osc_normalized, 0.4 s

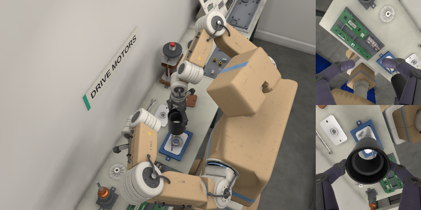R 291 -25 262, 1 3 -100, -87 49 1, 74, tips 0 -46 146, 0 44 146. L 330 237 316, 0 0 -100, 72 -69 0, 47, tips 0 32 130, 0 -32 130. Base. Camera 22 613 1388, 28 -49 -83, -89 -44 -4

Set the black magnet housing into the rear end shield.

[-0.001, 0.000, -0.490, 0.000, 0.000, 0.000, 0.07, 0.000, 0.000, 0.000, 0.000, 0.000, 0.000, 0.001, 0.003, -0.001, 0.000, 0.000, 0.000, 0.25, 0.000, 0.000, 0.000, 0.000, 0.000, 0.000, 0.000, 0.000, 0.000]
